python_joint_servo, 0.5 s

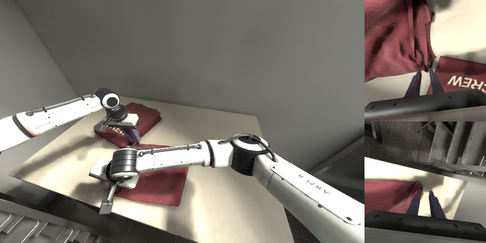R joints 68 -11 -93 87 53 -58 112, 342 281 77, 15 56 -82, 11 81 58, 26. L joints 77 43 -84 84 81 -78 31, 552 239 79, 11 -9 -99, 16 98 -7, 26. Torso joints 404. Base. Head 0 42. Camera 154 0 560, 74 0 -67, 0 -100 0
right.servo_j([1.183, -0.188, -1.619, 1.518, 0.919, -1.014, 1.949])
right.gripper.move(0.026)
left.servo_j([1.346, 0.759, -1.464, 1.467, 1.408, -1.366, 0.545])
left.gripper.move(0.026)
torso.move(0.404)
base.move(0.000, 0.000, 0.000)
head.move(0.000, 0.734)

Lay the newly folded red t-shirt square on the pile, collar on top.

right.servo_j([1.227, -0.171, -1.601, 1.567, 0.952, -1.048, 1.972])
left.servo_j([1.374, 0.753, -1.453, 1.486, 1.418, -1.401, 0.566])
torso.move(0.403)
